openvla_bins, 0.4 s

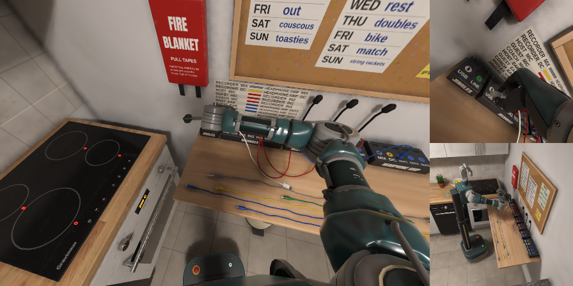R 39 -79 700, 23 47 85, 15 -88 45, 3, tips 15 34 124, 16 60 125, 7 45 63, -10 43 56, -22 42 51. Base. Head -7 52. Camera 1535, 0 -62 -79

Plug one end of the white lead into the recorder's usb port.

131 118 141 107 164 89 0 128 128 128 128 128 128 128 128 128 128 128 128 128 128 128 128 128 128 128 128
